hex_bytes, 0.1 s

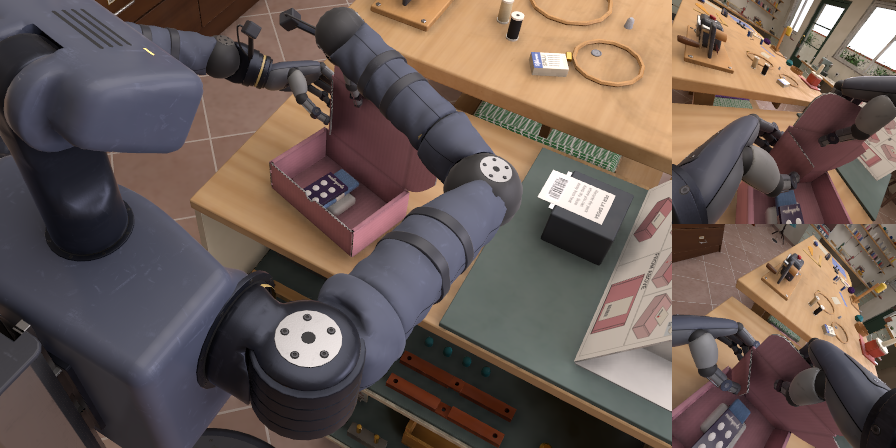R 63 806 909, -1 100 -3, 53 3 85, 0, tips 17 41 123, 21 54 125, 2 50 125, -13 47 121, -28 49 109. L 23 856 936, 66 41 -63, -68 -3 -73, 39, tips 15 -17 124, 21 -71 126, 4 -71 126, -12 -72 122, -27 -74 109. Base. Camera 1800, 2 78 62, 100 -3 0

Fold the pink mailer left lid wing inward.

800800800800800800FF17F27F38108008008008008008008008008008008008008087F981480A8007FBA3780080080080081A80080081C800800816800800816800800800800
